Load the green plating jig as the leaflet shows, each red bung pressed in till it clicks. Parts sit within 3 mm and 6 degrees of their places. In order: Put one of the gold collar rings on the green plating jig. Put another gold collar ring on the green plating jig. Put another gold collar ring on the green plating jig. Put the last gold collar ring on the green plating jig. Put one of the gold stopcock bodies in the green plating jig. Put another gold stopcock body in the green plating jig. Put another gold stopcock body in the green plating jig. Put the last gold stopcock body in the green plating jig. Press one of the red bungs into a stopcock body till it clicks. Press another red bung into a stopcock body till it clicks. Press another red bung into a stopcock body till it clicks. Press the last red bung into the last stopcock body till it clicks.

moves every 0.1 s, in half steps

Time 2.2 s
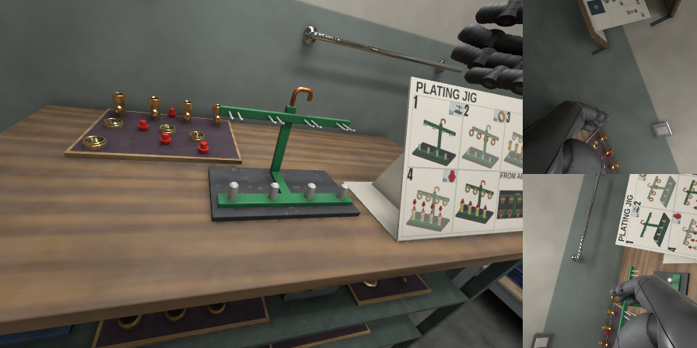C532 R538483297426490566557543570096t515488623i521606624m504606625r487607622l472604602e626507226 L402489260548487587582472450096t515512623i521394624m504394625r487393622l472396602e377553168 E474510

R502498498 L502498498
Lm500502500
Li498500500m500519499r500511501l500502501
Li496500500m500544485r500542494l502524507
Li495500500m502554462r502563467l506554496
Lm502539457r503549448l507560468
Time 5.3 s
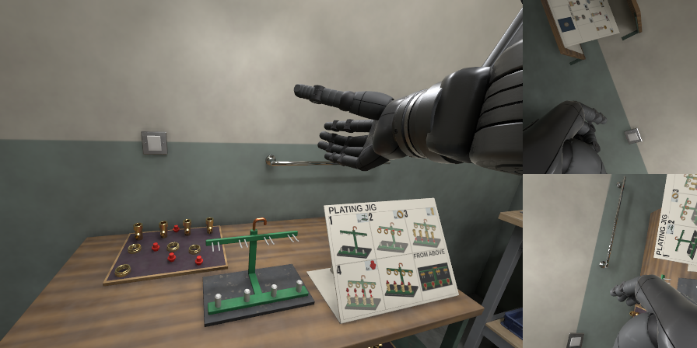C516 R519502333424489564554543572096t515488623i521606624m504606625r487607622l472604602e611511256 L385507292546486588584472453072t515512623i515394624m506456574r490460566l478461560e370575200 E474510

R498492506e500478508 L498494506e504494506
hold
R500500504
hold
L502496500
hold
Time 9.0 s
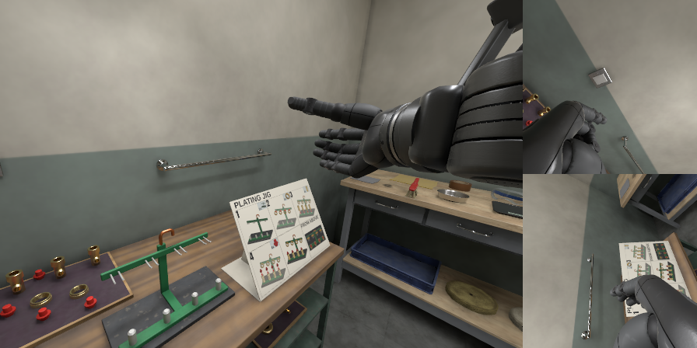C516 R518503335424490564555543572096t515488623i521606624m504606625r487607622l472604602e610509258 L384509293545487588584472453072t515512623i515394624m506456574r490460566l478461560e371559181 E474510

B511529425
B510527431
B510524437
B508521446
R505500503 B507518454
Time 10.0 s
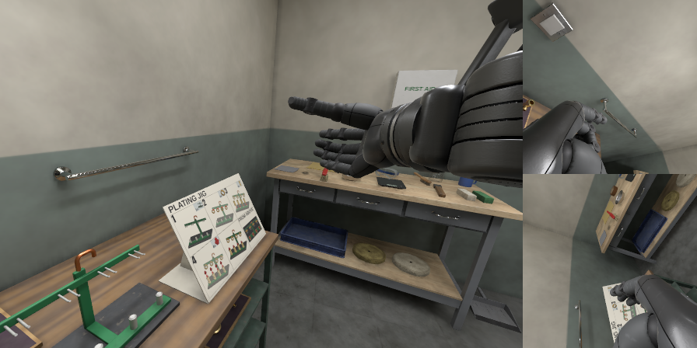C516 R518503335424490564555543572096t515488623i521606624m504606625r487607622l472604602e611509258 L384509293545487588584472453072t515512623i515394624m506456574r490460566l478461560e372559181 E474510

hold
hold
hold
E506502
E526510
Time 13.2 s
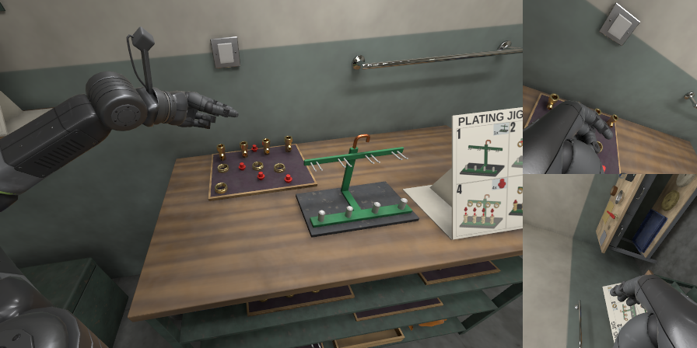C538 R602494270514490598590543491096t515488623i521606624m504606625r487607622l472604602e586500151 L476549371591537520529479407031t516485624i516423625m506457574r490460565l479461559e380554295 E533532

L459606520498490536500
L461604520498492534500
L461602520496492534500e498506500
L461602520496490534500
L461604522498490534500
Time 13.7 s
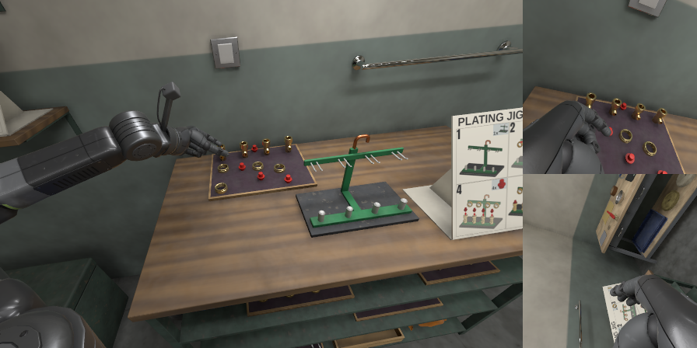C538 R602494270514490598590543491096t515488623i521606624m504606625r487607622l472604602e586500151 L464578377573564526541489410038t515489624i515417625m506456575r490460566l479461560e379554293 E533532

L461606520498492534500
L465604518498492532500
L471602516496492528500
L483586511497496518500
L492562506500498508500
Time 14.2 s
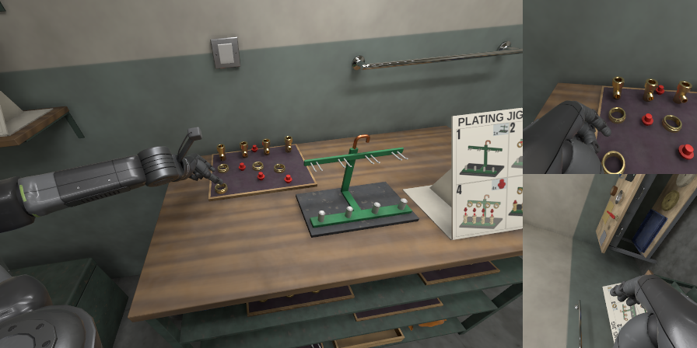C538 R602494270514490599590543491096t515488623i521606624m504606625r487607622l472604602e586500151 L456602382555579529548499412038t515490624i515417625m506456575r490460566l479461560e381555297 E533532

L498532502
L502512500
hold
hold
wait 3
L504496500
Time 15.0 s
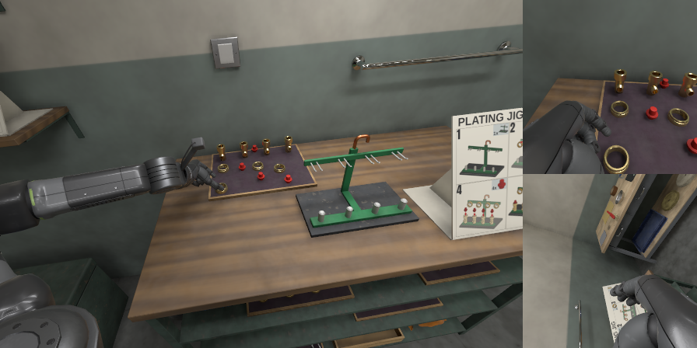C538 R602494270514490598590543491096t515488623i521606624m504606625r487607622l472604602e586500151 L455609382553580529548500412038t515490624i515417625m506456575r490460566l479461560e382555297 E533532

hold
hold
hold
L505514510
L505530518
L505538518
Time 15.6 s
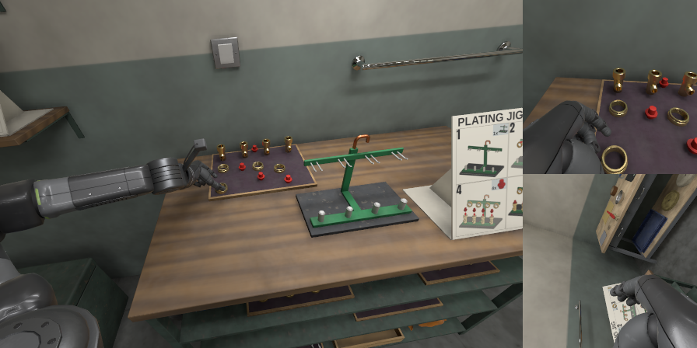C538 R602494270514490598590543491096t515488623i521606624m504606625r487607622l472604602e586500151 L456611384553579529548500412038t515490624i515417625m506456575r490460566l479461560e383556299 E533532

L503532512t500496500i500503500
L504526504t500494500i500505500
L502522500i500505500
Lt500496500i500505500
Lt500497500i500505500
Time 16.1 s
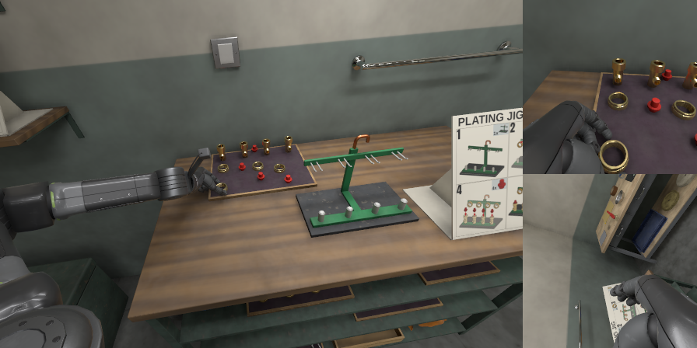C538 R602494270514490598590543491096t515488623i521606624m504606625r487607622l472604602e586500151 L456618385553580529548500412029t515484624i515423625m506456574r490460566l479461560e384558301 E533532

L502500500t500497500i500505500
Lt500496500i500505500
Lt500496500i500505500
Lt500496500i500499500
Li500504499m500500499l500500499
Lt501492498i501509498m500500497r500500497l500500498
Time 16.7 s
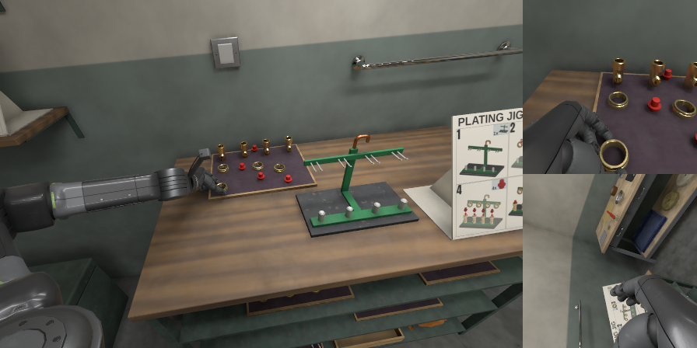C538 R602494270514490598590543491096t515488623i521606624m504606625r487607622l472604602e586500151 L456618385553580529548500412023t515480625i515426625m506457574r490460566l479461560e384558302 E533532

Lt501488497i502514497l500500497
Lm500500497r500500497
Lm500500497r500500497l501500497
L504486500t501488498m500500497r500500497
L506464498500502502500m500500497r500500497l501499498
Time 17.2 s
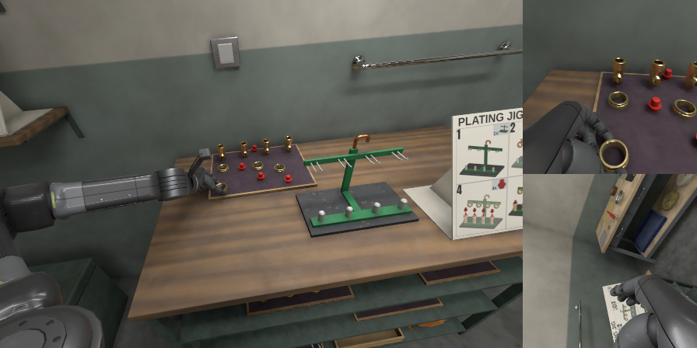C538 R602494270514490598590543491096t515488623i521606624m504606625r487607622l472604602e586500151 L456617385553580529548500412022t515479624i516428625m506456569r490460561l479461555e384558301 E533532

L523452487506506508500m500500497r500500497l500500498
L552454471511512517500
L579468457515518523500m500500497r500499497l500500498
L593474451519522525500
L597478446518524527500
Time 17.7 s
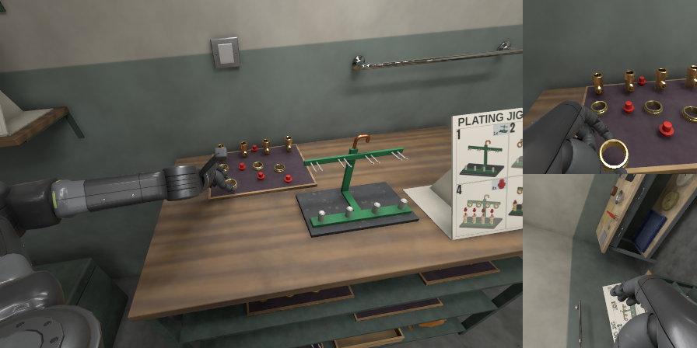C538 R602494270514490598590543491096t515488623i521606624m504606625r487607622l472604602e585500151 L468608377545583532537514408022t515479624i516428625m506456565r491459557l479460552e386559305 E533532

L597478446518524527500m500499498r499499499l500499499
L595478446518524527500
L595480448520524527500e555520559
L597480446520524527500r500498499l500499499e564520564
L595478448518524527500e576518565
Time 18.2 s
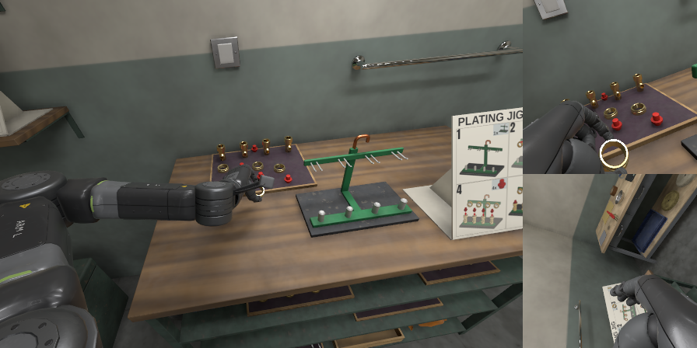C538 R602494270514490598590543491096t515488623i521606624m504606625r487607622l472604602e585500151 L490603363533586539513537408022t515479624i516428625m506455563r490458556l478459551e399564317 E533532

L595480450518524529500e584520565
L595480454518524529500e593516562
L593482459518522527500e597512556
L590480467518522527500e599508548
L590482473518524527500e598500542
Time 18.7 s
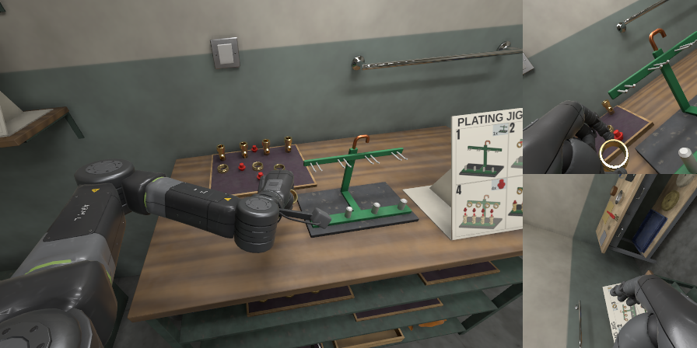C538 R602495270514490598590543491096t515488623i521606624m504606625r487607622l472604602e585500151 L512599352522585548484551416022t515479624i516428625m506455563r490457556l478458551e422568331 E533532

L589482479518524527500e594494534
L587482483518524527500e591488527
L587482487520524527500e587484521
L585486493520524527500e577482517
L584484499519524525500e576478510
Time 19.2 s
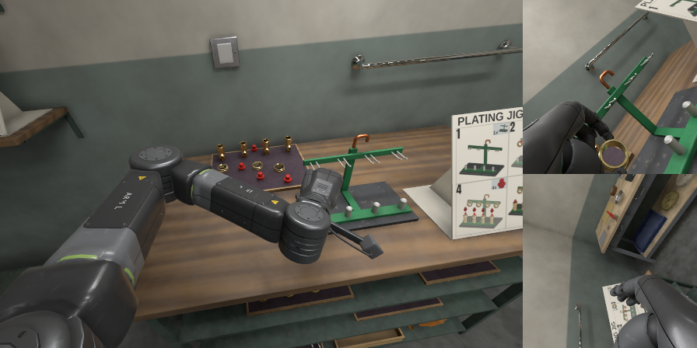C538 R602494270514490598590543491096t515488623i521606624m504606625r487607622l472604602e585500151 L533595347513580559456558432022t515479624i516428625m506455563r490457556l478458551e445565337 E533532

L584486505518524527500e570476508
L582484509518524527500e568474502
L581484513518524527500e560474500
L579484515519524525500e556472497
L579486517519524525500
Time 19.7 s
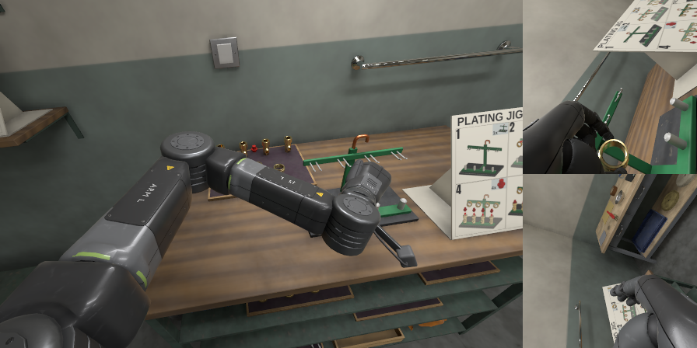C538 R602495270514490598590543491096t515488623i521606624m504606625r487607622l472604602e585500151 L554591349509571570431555453022t515479624i516428625m506455563r490457556l478458551e461558337 E533532

L579486519519524525500
L579486519519524525500
L579486519519524525500
L579486525519524525500e553470487
L578488537517522523500e553474485
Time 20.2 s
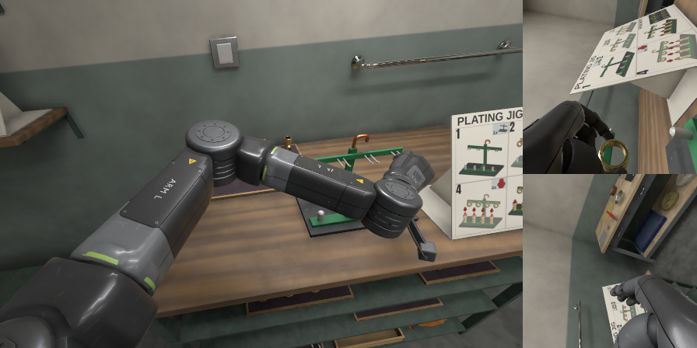C538 R602495270514490598590543491096t515488623i521606624m504606625r487607622l472604602e585500151 L574588354509560579413543477022t515479624i516428625m506455563r490457556l478458551e475552334 E533532

L567488548513516517500e543482487
L543494549506508508500e531496490
L522496539
hold
L498498506
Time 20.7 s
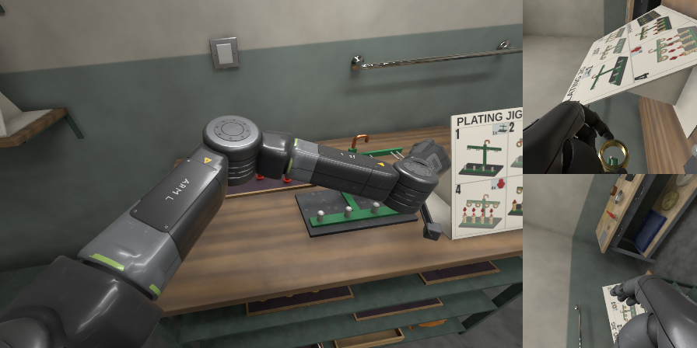C538 R602495270514490598590543491096t515488623i521606624m504606625r487607622l472604602e584500151 L586587363510556582408537486022t515479624i516429625m506455563r490457556l478458551e482550331 E533532

hold
hold
hold
hold
L496498500
L492498498
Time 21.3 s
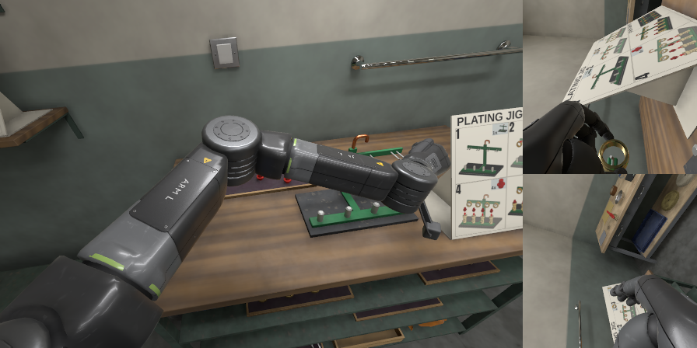C538 R602495270514490598590543491096t515488623i521606624m504606625r487607622l472604602e585500151 L585587363510556582408537486022t515479624i516429625m506455563r490457556l478458551e481550331 E533532

hold
hold
hold
L495496516
L492496532
L489498543
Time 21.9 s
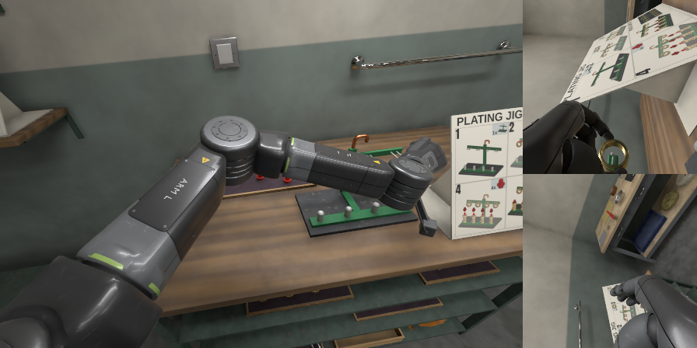C538 R602495270514490598590543491096t515488623i521606624m504606625r487607622l472604602e585500151 L585586366510556582408537486022t515479624i516429625m506455563r490457556l478458551e480550332 E533532

L490500541
L492502534
L493506524
L495510514
L496512506
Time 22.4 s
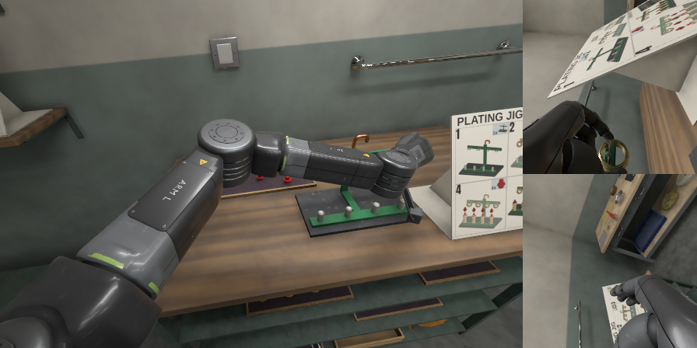C538 R602495270514490599590543491096t515488623i521606624m504606625r487607622l472604602e585500151 L584588373510556582408537486022t515479624i516429625m506455563r490457556l478458551e479552332 E533532

hold
hold
hold
L498500500t501494499i500506499
L498502500t499500500i500501500
Lt500501500i500499500
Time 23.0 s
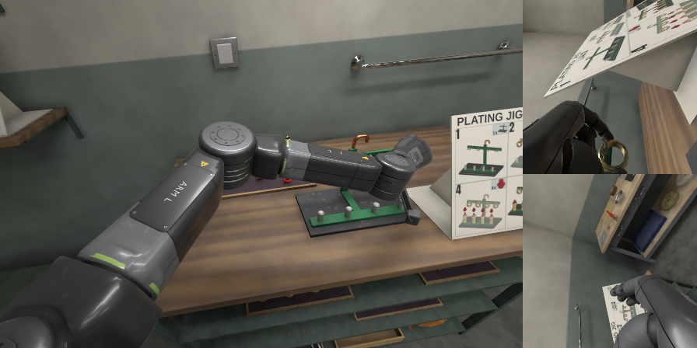C538 R602495270514490598590543491096t515488623i521606624m504606625r487607622l472604602e585500151 L584589373510556582408537486024t515481624i515428625m506455563r490457556l478458551e479553332 E533532

Lt500501500i500498500
Lt501502500i500498500
Lt501503500i501497500
hold
Lt500501500i500499500m500501504r500502504l500501503
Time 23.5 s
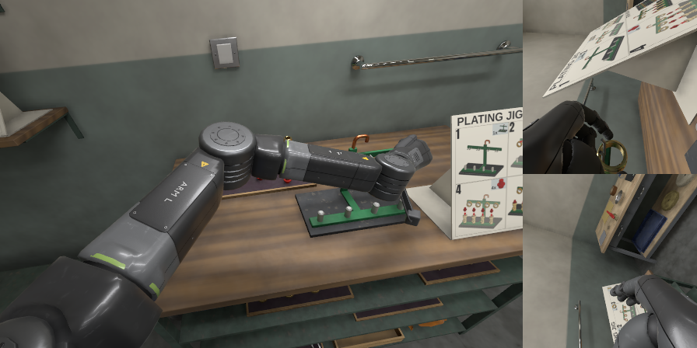C538 R602495270514490598590543491096t515488623i521606624m504606625r487607622l472604602e585500151 L584590373510556582408537486029t515483624i516424625m506455563r490457556l478458551e479553332 E533532

L499496482t500505500i499495500m500502507e506490498
L503494456t500501500i499498500m500501508r500502507l501502506
L484480439494494492500t500505500i500494500m500500506l500501503
L452464437489486483500i500496500m500499504r500500504l500500503
L423450445483480477500r500500502l500500502e443486515
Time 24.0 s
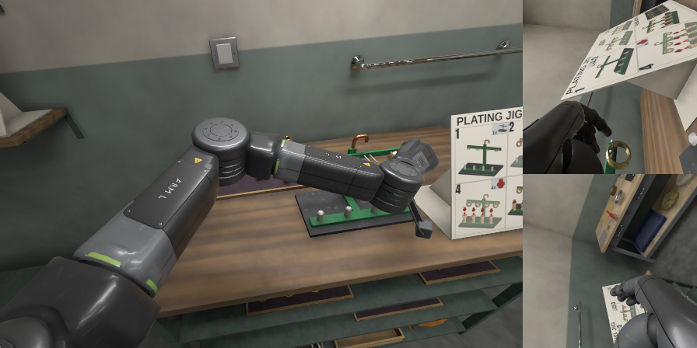C538 R602495270514490599590543491096t515488623i521606624m504606625r487607622l472604602e584500151 L578586362510559580412543479036t515489624i515418625m506457573r490459564l478460557e476552333 E533532

L411448451482478473500m500500502r500500502e435486514
L406450460482476473500l501500502e437484510
L406452466482476473500
L401458478480476473500r500500501
L399468488480476473500l500501501
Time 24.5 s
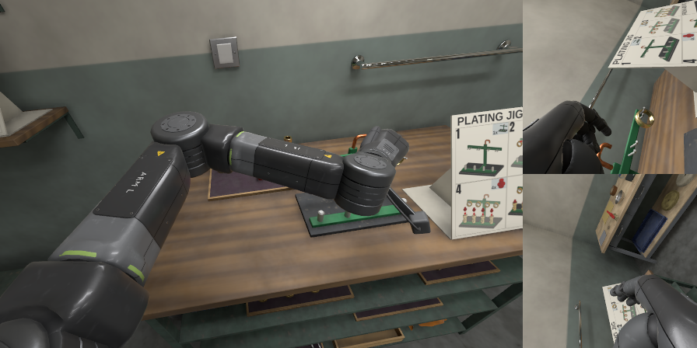C538 R602495270514490598590543492096t515488623i521606624m504606625r487607622l472604602e585500151 L555575354510570571430555455037t515490624i515417625m506457574r490459566l479460559e460549336 E533532

L394476502480476473500e414504501
L391480512480476471500e408504495
L389486521482476473500e398510490
L384492527482476473500e391514482
L386500533482478473500e389516473
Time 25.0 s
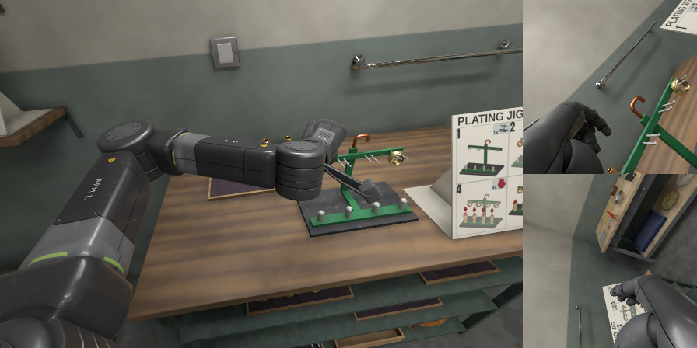C538 R602495270514490599590543492096t515488623i521606624m504606625r487607622l472604602e585500151 L532572358514578561451559436038t515490624i515417625m506457574r490459566l479461560e437551336 E533532

L387500539480478473500e386518465
L387504543480478473500e392514456
L389502544481478475500
L387504543483478475500
L391506542481480475500
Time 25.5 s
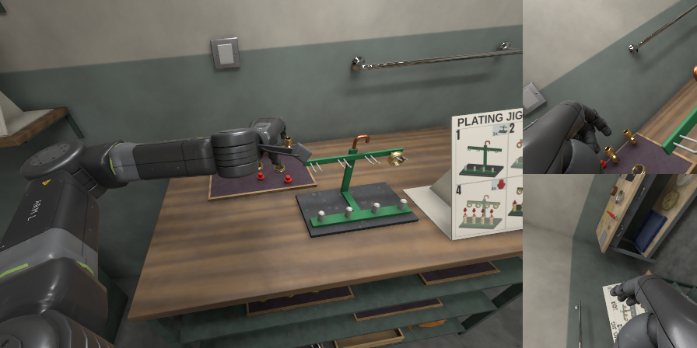C538 R602495270514490599590543491096t515488623i521606624m504606625r487607622l472604602e585500151 L502573370523584550481554418038t515490624i515417625m506457574r490459566l479461560e410555326 E533532

L391508544482478473500
L391510548482478473500
L397516548482478473500
L401522550482478473500
L409530551482478473500
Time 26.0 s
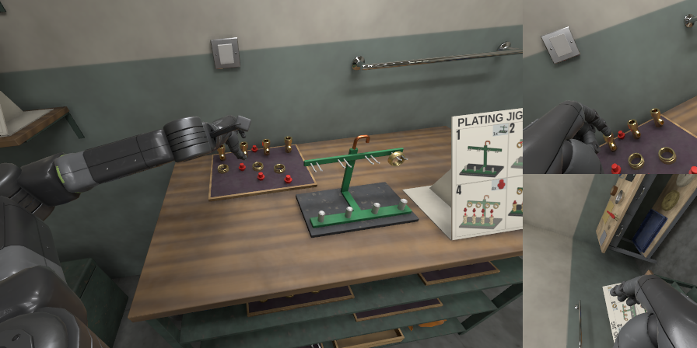C538 R602495270514490599590543491096t515488623i521606624m504606625r487607622l472604602e586500151 L478578383534585540508540409038t515490624i515417625m506457574r490459566l479461560e392557311 E533532

L413538555482476473500
L423546556482476473500
L430556558482478473500
L440566559482478473500
L446574563482476473500
